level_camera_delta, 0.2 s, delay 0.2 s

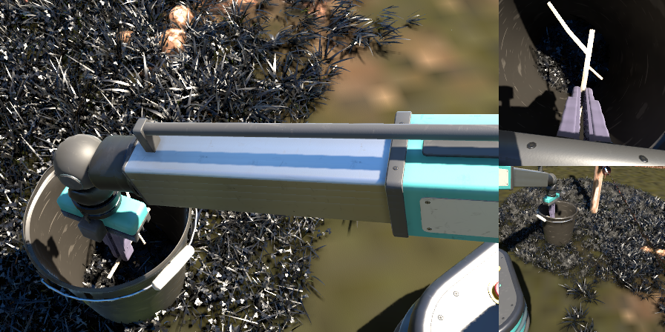R -221 836 406, 0 100 0, 93 0 -36, 6. Camera 1036, 0 82 57, 100 0 0

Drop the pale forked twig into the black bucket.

R500499500500500500561
